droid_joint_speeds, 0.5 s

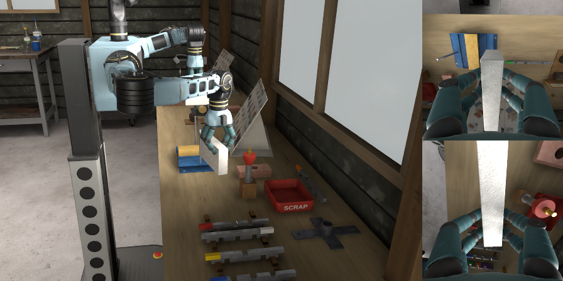R joints 96 84 -99 128 88 -87 30, 368 -317 208, 1 -1 -100, 97 23 0, 25, tips 19 -21 130, 19 21 131, -19 20 131, -19 -21 131. L joints 98 52 -81 130 104 -98 -9, 342 144 304, 0 0 -100, -1 100 0, 25, tips 19 19 130, 19 -21 131, -19 -22 131, -19 19 131. Torso joints 754. Base. Camera 187 -1409 677, 13 92 -37, 99 -14 0

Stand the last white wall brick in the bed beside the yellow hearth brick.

[0.00, 0.00, 0.00, 0.00, 0.00, 0.00, 0.00, 0.91, 0.000, -0.002, 0.000, 0.000, -0.003, -0.002, 0.000, 0.000, 0.000, 0.000, 0.000, 0.000, 0.00, 0.00, 0.00, 0.00, 0.00, 0.00, 0.00, 0.91, 0.000, 0.000, 0.000, 0.000, 0.000, 0.000, 0.000, 0.000, 0.000, 0.000, 0.000, 0.000, 0.000, -0.032, 0.092, 0.001]
